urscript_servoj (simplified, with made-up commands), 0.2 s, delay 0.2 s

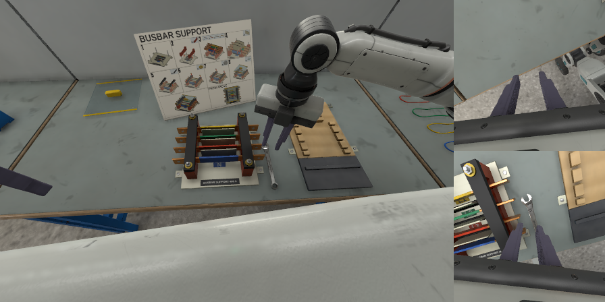R joints 81 47 -78 120 88 -98 -76, 381 -175 91, 0 0 -100, -51 -86 0, 27. L joints 133 91 -119 128 -82 101 15, 310 390 141, 0 0 -100, -39 -92 0, 41. Torso joints 322. Base. Camera 138 -10 468, 52 -7 -85, -14 -99 0
right: servoj([1.4166, 0.8133, -1.3542, 2.1016, 1.5327, -1.7168, -1.3341])
right: rq_move(201)
left: servoj([2.3131, 1.5916, -2.0758, 2.2255, -1.4384, 1.7697, 0.2539])
left: rq_move(174)
set_torso([0.322])
set_base([0.000, 0.000, 0.0000])

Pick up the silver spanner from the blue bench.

right: servoj([1.3121, 0.8470, -1.4174, 2.0778, 1.4023, -1.6217, -1.8425])
left: servoj([2.3124, 1.5920, -2.0768, 2.2256, -1.4393, 1.7685, 0.2536])
set_base([0.000, 0.000, 0.0002])
